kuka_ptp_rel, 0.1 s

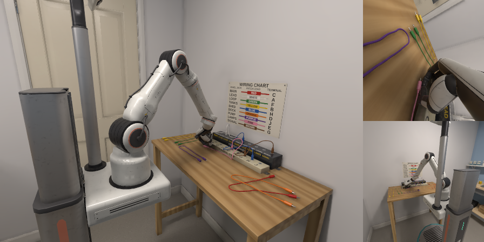R joints -16 34 108 -80 -32 24, 666 276 4, 50 -1 -87, 2 100 1, 0, tips 24 56 154, 28 74 156, 9 63 96, -14 58 86, -30 57 78. Torso joints 556. Base. Camera -81 -642 472, 48 84 -24, 87 -50 1

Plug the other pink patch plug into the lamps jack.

PTP_REL {A1 -0.19, A2 -0.69, A3 1.25, A4 1.22, A5 0.09, A6 -1.25}
GRIP(0.3)
